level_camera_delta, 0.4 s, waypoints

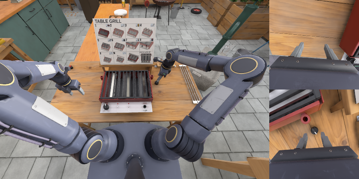R 195 593 486, -17 98 4, 27 0 96, 44. L -385 553 314, 0 100 0, 100 0 2, 68. Base. Camera 1504, 0 85 53, 100 0 0

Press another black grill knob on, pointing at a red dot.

R498500500500500500507 L500500500 B500500500
